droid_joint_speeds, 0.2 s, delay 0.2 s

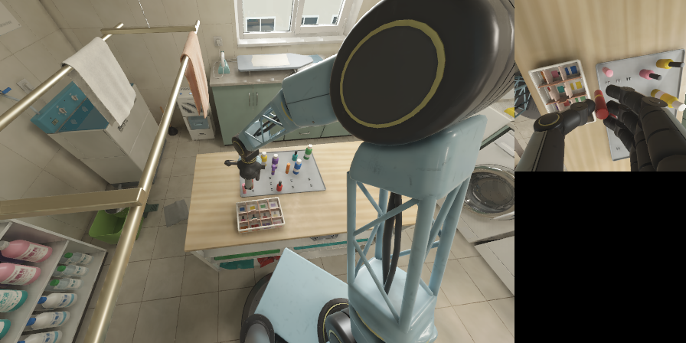R joints -48 27 13 116 -16 34 49, 383 505 188, 9 5 -100, 91 40 10, 17, tips 0 -20 176, 30 18 178, 0 20 179, -30 17 178. Torso joints 552. Base. Head 31 53. Camera 4 241 875, 51 31 -80, 51 -86 0

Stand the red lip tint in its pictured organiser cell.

[-0.23, -0.21, -0.04, 0.55, -0.12, -0.30, 0.25, 0.99, 0.000, 0.000, 0.000, 0.000, 0.000, 0.000, 0.000, 0.000, 0.000, 0.000, 0.000, 0.000, 0.000, 0.000, 0.000, 0.00, 0.00, 0.00]
